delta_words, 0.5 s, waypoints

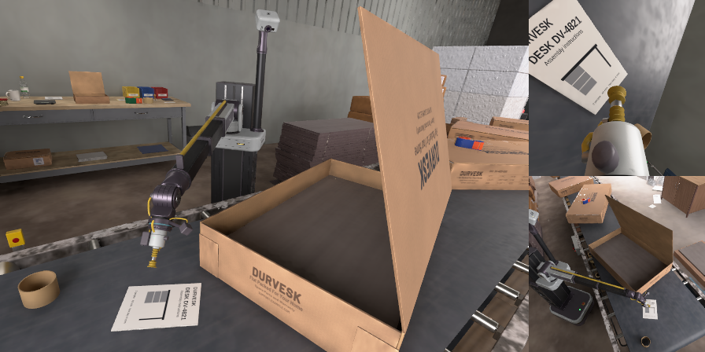R -263 521 595, -4 77 -64, -22 -63 -74, 40. Camera 1379, 3 37 93, 100 -7 0

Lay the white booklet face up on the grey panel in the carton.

R left 4 down 85 away 2 tipaway 33 tipright 2 close 40
